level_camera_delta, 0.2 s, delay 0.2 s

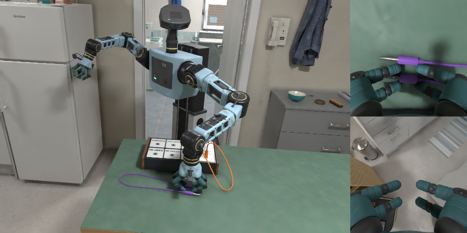R -550 464 1501, -38 84 -39, -72 0 70, 24, tips 19 -20 109, 19 20 109, -19 20 109, -19 -20 109. L 84 680 814, 0 100 0, -99 0 10, 22, tips 19 19 109, 19 -19 109, -19 -19 109, -19 19 109. Base. Camera 1534, 2 41 91, 100 -5 0

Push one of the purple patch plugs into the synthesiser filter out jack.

R500500500500500500501t500500500i500500500m500500500r500500500 L501500495500500500501t500500500i500499500m500499500r500501500
